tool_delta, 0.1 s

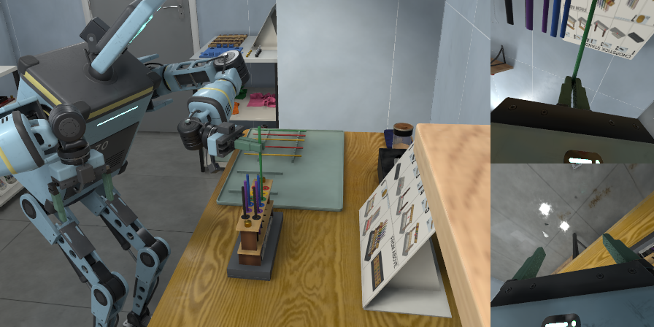R -401 571 965, 0 100 0, 71 0 70, 110. L 9 505 1109, 86 -1 -51, 51 0 86, 6. Base. Camera 804, -2 45 90, 100 5 0

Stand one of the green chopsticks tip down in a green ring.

R500500500 L526501501500500500494
